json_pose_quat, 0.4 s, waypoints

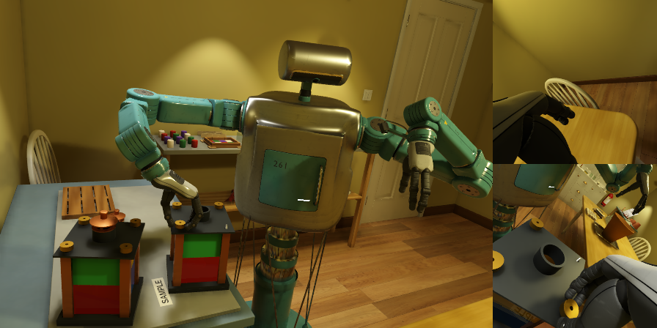R 495 -253 981, 0 0 -100, -23 97 0, 25, tips 15 27 124, 23 67 125, 6 67 125. L 378 285 1100, 0 0 -100, -100 0 0, 96, tips 15 12 123, 21 -106 124, 4 -106 125. Base. Camera 1240 -11 1384, -95 -12 -29, -16 98 11
{"right": {"position": [0.495, -0.253, 0.981], "rotation": [0.001, -0.114, 0.993, 0.001], "gripper": 0.025, "thumb": [0.015, 0.027, 0.124], "index": [0.023, 0.067, 0.125], "middle": [0.006, 0.067, 0.125]}, "left": {"position": [0.378, 0.285, 1.100], "rotation": [0.000, 0.707, -0.707, -0.001], "gripper": 0.096, "thumb": [0.015, 0.012, 0.123], "index": [0.021, -0.106, 0.124], "middle": [0.004, -0.106, 0.125]}, "base": [0.000, 0.000, 0.000]}

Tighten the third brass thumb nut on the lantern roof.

{"right": {"position": [0.496, -0.252, 0.980], "rotation": [0.001, -0.517, 0.856, -0.001], "thumb": [0.016, 0.027, 0.124]}, "left": {"position": [0.379, 0.285, 1.100], "rotation": [0.001, 0.707, -0.707, 0.000]}}
